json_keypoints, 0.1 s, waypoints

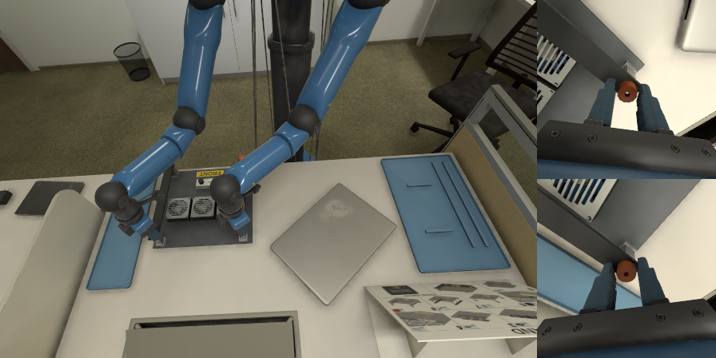R 614 -365 845, 0 0 -100, 50 86 0, 31. L 564 -91 844, 0 0 -100, 73 68 1, 31. Base. Camera 874 91 1598, -55 -13 -83, -15 99 -6
{"right": {"points": [614.1, -364.3, 964.6, 601.2, -386.7, 844.6, 627.1, -342.4, 844.5]}, "left": {"points": [563.1, -91.5, 964.3, 582.2, -73.5, 844.5, 544.9, -108.5, 844.2]}, "base": [0.0, 0.0, 0.000]}

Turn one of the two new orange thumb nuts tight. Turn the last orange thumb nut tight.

{"right": {"points": [613.7, -365.2, 963.6, 616.8, -390.8, 843.7, 610.9, -339.8, 843.6]}, "left": {"points": [564.3, -90.4, 964.6, 568.1, -65.2, 844.6, 559.3, -115.6, 844.6]}, "base": [0.1, 0.2, 0.000]}
